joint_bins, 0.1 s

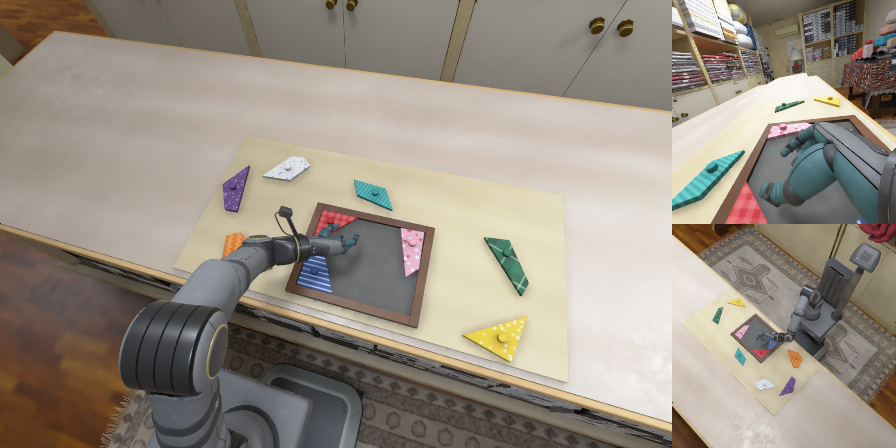R joints 3 26 15 120 82 -60 28, 538 -74 966, 81 -18 -55, -21 -98 1, 27, tips 13 12 104, 12 67 105, 5 37 62. Torso joints 545. Base. Camera 214 -198 1642, 44 20 -88, 29 -96 -7

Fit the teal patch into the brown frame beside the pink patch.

134 132 124 122 109 145 129 85 128 128 128 128 128 128 128 128 128 128 128 128 128
